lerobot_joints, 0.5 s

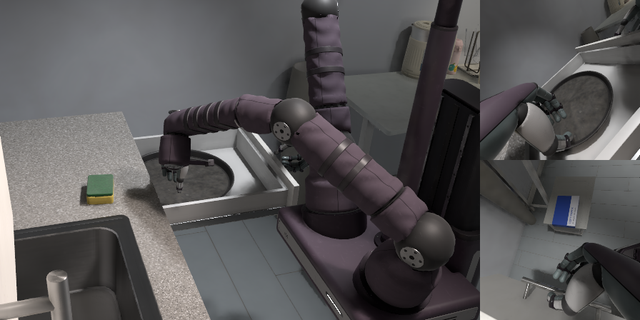R joints 96 9 -21 134 104 24 -9, 0 -593 57, 59 -56 -59, -71 0 -71, 26, tips 15 21 140, 21 62 141, 4 63 140, -12 64 136, -27 66 121. L joints -57 73 -6 61 53 40 -86, 388 -448 100, -6 -22 -97, 24 94 -23, 26, tips 15 -21 140, 21 -62 141, 4 -63 140, -12 -63 136, -27 -66 121. Torso joints 493. Camera 763 923 1000, -33 -80 -50, -94 34 6
{"right_j1.pos": 95.9, "right_j2.pos": 8.8, "right_j3.pos": -20.7, "right_j4.pos": 134.5, "right_j5.pos": 103.8, "right_j6.pos": 24.5, "right_j7.pos": -8.9, "right_grip.pos": 23, "right_thumb_x.pos": 15.4, "right_thumb_y.pos": 21.1, "right_thumb_z.pos": 139.7, "right_index_x.pos": 21.0, "right_index_y.pos": 61.7, "right_index_z.pos": 141.1, "right_middle_x.pos": 4.1, "right_middle_y.pos": 63.2, "right_middle_z.pos": 140.4, "right_ring_x.pos": -12.5, "right_ring_y.pos": 63.6, "right_ring_z.pos": 136.0, "right_little_x.pos": -27.2, "right_little_y.pos": 65.9, "right_little_z.pos": 120.9, "left_j1.pos": -57.4, "left_j2.pos": 72.8, "left_j3.pos": -5.9, "left_j4.pos": 61.3, "left_j5.pos": 53.4, "left_j6.pos": 39.6, "left_j7.pos": -85.8, "left_grip.pos": 23, "left_thumb_x.pos": 14.8, "left_thumb_y.pos": -21.4, "left_thumb_z.pos": 139.7, "left_index_x.pos": 21.0, "left_index_y.pos": -62.0, "left_index_z.pos": 140.5, "left_middle_x.pos": 4.1, "left_middle_y.pos": -62.9, "left_middle_z.pos": 140.3, "left_ring_x.pos": -12.5, "left_ring_y.pos": -63.0, "left_ring_z.pos": 136.0, "left_little_x.pos": -27.5, "left_little_y.pos": -65.7, "left_little_z.pos": 120.9, "t1.pos": 493.2}

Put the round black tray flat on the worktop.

{"right_j1.pos": 97.1, "right_j2.pos": 11.3, "right_j3.pos": -16.5, "right_j4.pos": 133.3, "right_j5.pos": 110.4, "right_j6.pos": 23.1, "right_j7.pos": -13.3, "right_grip.pos": 7, "right_thumb_x.pos": 14.5, "right_thumb_y.pos": 29.8, "right_thumb_z.pos": 139.8, "right_index_x.pos": 21.0, "right_index_y.pos": 49.7, "right_index_z.pos": 140.8, "right_middle_x.pos": 4.1, "right_middle_y.pos": 53.2, "right_middle_z.pos": 140.4, "right_ring_x.pos": -12.5, "right_ring_y.pos": 53.6, "right_ring_z.pos": 136.0, "right_little_x.pos": -27.2, "right_little_y.pos": 54.8, "right_little_z.pos": 120.9, "left_j1.pos": -61.9, "left_j2.pos": 80.8, "left_j3.pos": -11.7, "left_j4.pos": 55.0, "left_j5.pos": 49.3, "left_j6.pos": 40.4, "left_j7.pos": -77.9, "left_grip.pos": 22, "left_thumb_x.pos": 15.0, "left_thumb_y.pos": -22.0, "left_thumb_z.pos": 140.2, "left_index_x.pos": 21.0, "left_index_y.pos": -62.0, "left_index_z.pos": 140.7, "left_middle_x.pos": 4.1, "left_middle_y.pos": -61.9, "left_middle_z.pos": 140.3, "left_ring_x.pos": -12.5, "left_ring_y.pos": -62.6, "left_ring_z.pos": 136.0, "left_little_x.pos": -27.5, "left_little_y.pos": -65.3, "left_little_z.pos": 120.9, "t1.pos": 493.5}
